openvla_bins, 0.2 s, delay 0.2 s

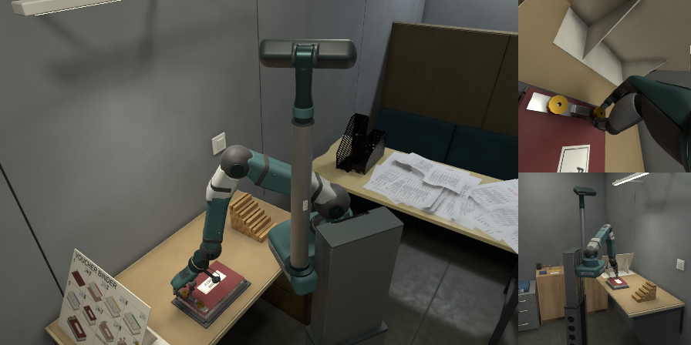R -273 443 1389, -4 70 71, -93 24 -29, 10, tips 15 29 124, 15 64 125, 7 45 63. Base. Camera 1188, -4 -84 -54

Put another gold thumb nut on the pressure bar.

129 128 129 128 128 128 0 129 131 127 129 126 127 128 128 128 128 128 128
